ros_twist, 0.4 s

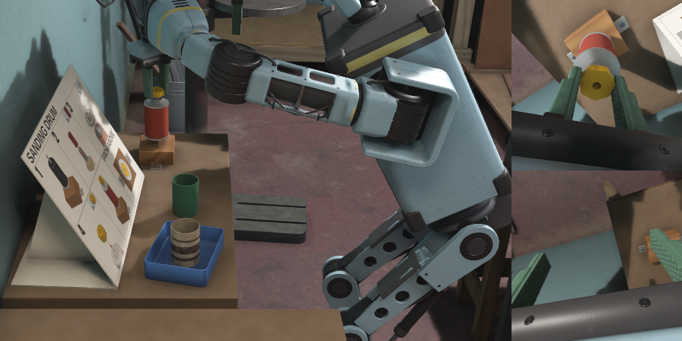R 401 -160 284, 0 0 -100, 0 100 0, 110. L 576 5 168, 0 0 -100, 68 73 0, 34. Camera 365 1787 929, -1 -88 -47, -100 -1 4

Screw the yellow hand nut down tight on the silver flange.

right_twist: {linear: {x: 0.000, y: 0.000, z: 0.000}, angular: {x: 0.00, y: 0.00, z: 0.00}}
right_gripper: {position: 0.110}
left_twist: {linear: {x: 0.000, y: 0.000, z: 0.000}, angular: {x: 0.00, y: 0.00, z: -0.01}}
left_gripper: {position: 0.046}
